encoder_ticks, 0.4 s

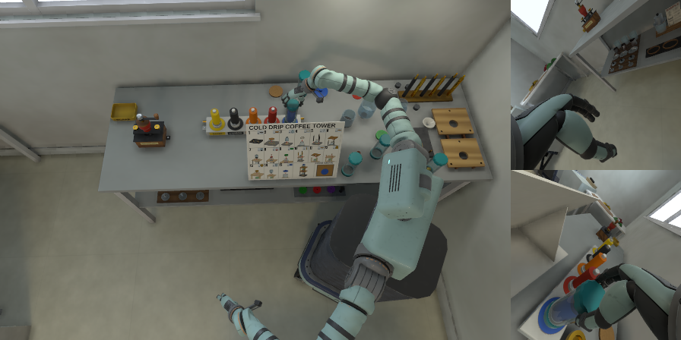R joints 47 69 -21 90 102 -81 18, 579 -365 183, 0 0 -100, 90 44 -1, 53, tips 13 8 105, 18 74 106, 3 74 105. L joints 9 89 -32 98 81 -23 18, 434 492 -3, -1 0 -100, -99 13 1, 51, tips 13 -8 105, 18 -71 106, 4 -71 105. Torso joints 205. Base. Camera 317 466 1419, 19 -35 -92, -88 -47 -1
2582,2838,1812,3069,3205,1130,2251,53,13,8,105,18,74,106,3,74,105,2145,3065,1681,3161,2971,1782,2249,51,13,-8,105,18,-71,106,4,-71,105,205,0,0,2048

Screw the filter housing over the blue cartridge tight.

2648,2844,1687,3202,2947,939,3039,38,14,24,103,18,63,105,3,67,105,2146,3062,1680,3159,2970,1781,2249,51,13,-8,105,18,-72,106,4,-71,105,206,0,0,2048
